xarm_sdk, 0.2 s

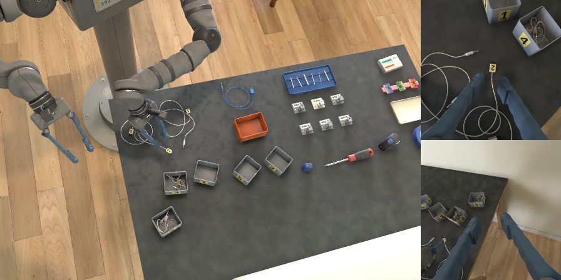R 494 -377 1098, 78 7 -62, 9 -100 0, 36. L 513 -122 865, 46 15 -87, 31 -95 0, 26. Camera 941 -390 2226, -22 28 -93, 60 80 10
right.set_servo_cartesian([494.0, -376.8, 1097.6, 179.8, -52.0, 5.4])
right.set_gripper_position(247)
left.set_servo_cartesian([513.1, -121.6, 864.6, -179.9, -29.0, 17.9])
left.set_gripper_position(178)

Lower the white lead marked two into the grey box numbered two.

right.set_servo_cartesian([494.1, -376.7, 1097.7, 179.8, -52.0, 5.4])
left.set_servo_cartesian([524.2, -119.0, 854.6, -179.9, -29.0, 17.9])
